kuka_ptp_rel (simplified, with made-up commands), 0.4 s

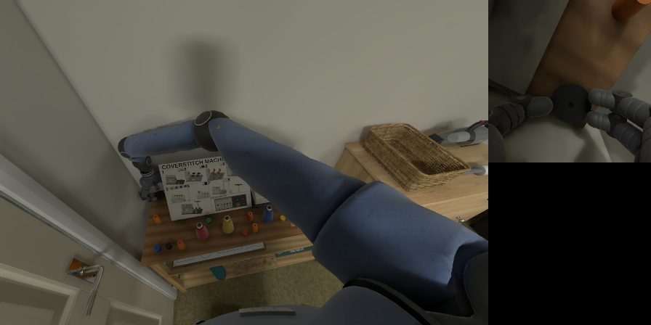R joints 80 -18 -118 46 -65 10 45, 807 306 35, 0 1 -100, -41 91 1, 43, tips 0 -33 159, 15 32 160, -15 33 161. Torso joints 824. Base. Camera 138 -17 881, 68 -15 -71, -22 -98 0

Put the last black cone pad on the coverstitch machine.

PTP_REL {A1 6.56, A2 1.82, A3 0.70, A4 11.07, A5 -1.87, A6 -3.35, A7 0.06}
GRIP(27.6)
